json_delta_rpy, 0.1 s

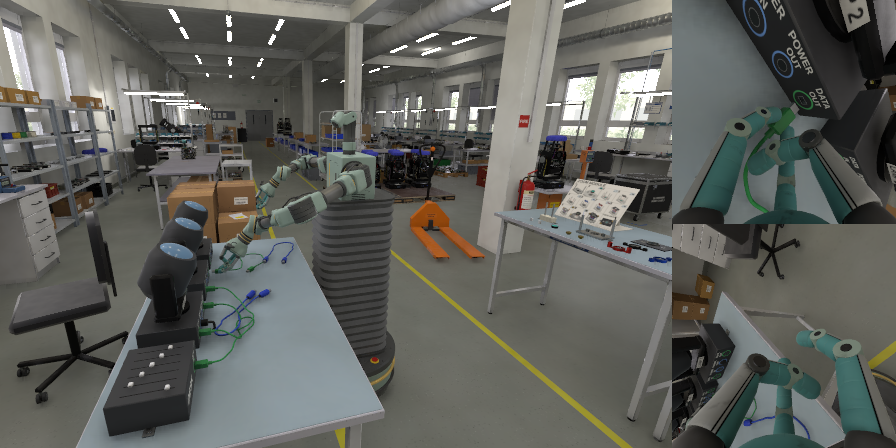R 466 -382 1018, 65 1 -76, -76 0 -65, 36, tips 0 28 102, 21 13 147, -22 13 146. L 665 218 895, 66 3 -75, 75 -4 66, 22, tips 0 -28 102, 14 -4 150, -14 -3 149. Base. Camera 582 1649 1505, -27 -92 -29, -96 28 1

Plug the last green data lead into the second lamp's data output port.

{"right": {"grip": 0.25}, "left": {"position": {"x": 0.6, "y": -0.3, "z": -0.7}, "grip": 0.05}}
